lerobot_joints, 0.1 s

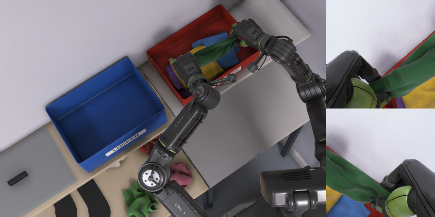R joints 75 29 -20 101 39 -95 23, 589 -216 533, 48 12 -87, 87 10 49, 1, tips 15 36 125, 22 52 126, 2 52 127, -12 47 122, -27 49 109. L joints 106 13 -70 85 47 -83 57, 596 -27 536, 46 -5 -89, -87 17 -46, 0, tips 17 -32 123, 21 -48 125, 5 -47 125, -12 -47 122, -27 -84 110. Torso joints 467. Base. Camera -28 321 1932, 36 -13 -92, -55 -83 -10
{"right_j1.pos": 75.3, "right_j2.pos": 29.0, "right_j3.pos": -20.0, "right_j4.pos": 101.0, "right_j5.pos": 38.7, "right_j6.pos": -94.9, "right_j7.pos": 23.3, "right_grip.pos": 1, "right_thumb_x.pos": 15.4, "right_thumb_y.pos": 35.7, "right_thumb_z.pos": 124.9, "right_index_x.pos": 21.7, "right_index_y.pos": 51.8, "right_index_z.pos": 126.1, "right_middle_x.pos": 2.1, "right_middle_y.pos": 51.6, "right_middle_z.pos": 127.2, "right_ring_x.pos": -12.3, "right_ring_y.pos": 46.9, "right_ring_z.pos": 121.5, "right_little_x.pos": -27.2, "right_little_y.pos": 48.9, "right_little_z.pos": 109.4, "left_j1.pos": 106.4, "left_j2.pos": 13.0, "left_j3.pos": -70.2, "left_j4.pos": 84.8, "left_j5.pos": 47.2, "left_j6.pos": -83.2, "left_j7.pos": 57.1, "left_grip.pos": 0, "left_thumb_x.pos": 16.7, "left_thumb_y.pos": -32.3, "left_thumb_z.pos": 123.3, "left_index_x.pos": 21.0, "left_index_y.pos": -47.6, "left_index_z.pos": 124.8, "left_middle_x.pos": 5.3, "left_middle_y.pos": -46.8, "left_middle_z.pos": 125.4, "left_ring_x.pos": -12.4, "left_ring_y.pos": -47.2, "left_ring_z.pos": 122.0, "left_little_x.pos": -27.5, "left_little_y.pos": -84.1, "left_little_z.pos": 109.6, "t1.pos": 467.3, "forward.pos": 0.0, "left.pos": 0.0, "turn_left.pos": 0.0}

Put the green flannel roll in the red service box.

{"right_j1.pos": 76.4, "right_j2.pos": 28.3, "right_j3.pos": -20.5, "right_j4.pos": 96.6, "right_j5.pos": 38.7, "right_j6.pos": -93.3, "right_j7.pos": 21.5, "right_grip.pos": 0, "right_thumb_x.pos": 19.9, "right_thumb_y.pos": 75.6, "right_thumb_z.pos": 103.4, "right_index_x.pos": 18.4, "right_index_y.pos": 26.9, "right_index_z.pos": 113.5, "right_middle_x.pos": 5.4, "right_middle_y.pos": 36.3, "right_middle_z.pos": 118.7, "right_ring_x.pos": -12.3, "right_ring_y.pos": 47.0, "right_ring_z.pos": 121.5, "right_little_x.pos": -27.1, "right_little_y.pos": 49.2, "right_little_z.pos": 109.4, "left_j1.pos": 106.1, "left_j2.pos": 11.1, "left_j3.pos": -70.1, "left_j4.pos": 79.7, "left_j5.pos": 47.9, "left_j6.pos": -81.3, "left_j7.pos": 54.3, "left_grip.pos": 0, "left_thumb_x.pos": 19.3, "left_thumb_y.pos": -66.1, "left_thumb_z.pos": 107.2, "left_index_x.pos": 17.8, "left_index_y.pos": -27.2, "left_index_z.pos": 114.1, "left_middle_x.pos": 5.0, "left_middle_y.pos": -36.6, "left_middle_z.pos": 119.1, "left_ring_x.pos": -12.4, "left_ring_y.pos": -47.3, "left_ring_z.pos": 122.1, "left_little_x.pos": -27.5, "left_little_y.pos": -84.2, "left_little_z.pos": 109.6, "t1.pos": 467.4, "forward.pos": 0.2, "left.pos": 0.0, "turn_left.pos": 0.0}
